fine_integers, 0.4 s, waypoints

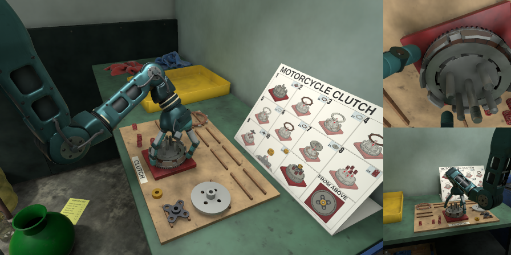R 389 -131 70, 0 0 -100, -12 99 0, 122, tips 0 -41 153, 71 41 153, -74 43 153. Base. Camera -96 -453 546, 73 40 -56, 49 -87 1
38865,-13062,6985,1874,-31319,-5,12226,0,-4091,15287,7094,4096,15258,-7402,4274,15253,0,0,0

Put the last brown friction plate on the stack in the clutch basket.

40202,-12941,8096,827,-31368,-18,12202,0,-3820,15139,7303,4243,15282,-7381,4253,15261,6,1,-2
